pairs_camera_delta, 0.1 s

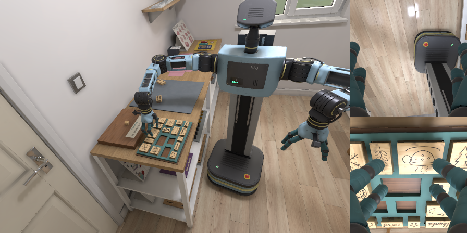R -136 76 1034, 12 77 63, 34 -63 70, 56, tips 19 -36 131, 19 36 131, -19 36 131, -19 -36 131. L 497 126 689, 12 76 64, -88 -21 42, 112, tips 19 66 131, 19 -66 131, -19 -66 131, -19 66 131. Base. Camera 777, -12 -76 -64

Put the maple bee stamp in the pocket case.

R: position x=-12 y=-45 z=+57 rotation rx=+0.6 ry=+0.4 rz=-0.2 grip=+1 thumb thumb_x=+0 thumb_y=+0 thumb_z=+0 index index_x=+0 index_y=+0 index_z=+0 middle middle_x=+0 middle_y=+0 middle_z=+0 ring ring_x=+0 ring_y=+0 ring_z=+0 | base forward=+0 left=+0 turn_left=+0.0
